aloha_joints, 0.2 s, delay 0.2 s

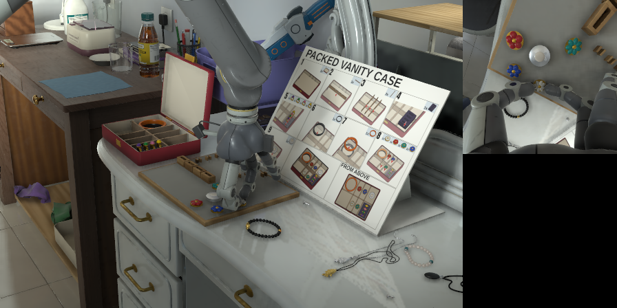R joints 8 45 11 101 -24 41 -40, 617 8 20, 0 0 -100, 77 64 0, 17, tips 0 -22 158, 30 121 160, 0 19 161, -30 125 157. Torso joints 744. Camera 101 -1038 613, 39 83 -39, 91 -42 2
[0.143, 0.790, 0.200, 1.755, -0.426, 0.722, -0.691, 0.11, 0.000, -0.022, 0.158, 0.030, 0.121, 0.160, 0.000, 0.019, 0.161, -0.030, 0.125, 0.157, 0.744]

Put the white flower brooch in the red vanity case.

[0.143, 0.790, 0.200, 1.755, -0.426, 0.722, -0.691, 0.01, 0.000, -0.020, 0.157, 0.030, 0.115, 0.165, 0.000, 0.014, 0.158, -0.030, 0.116, 0.164, 0.744]
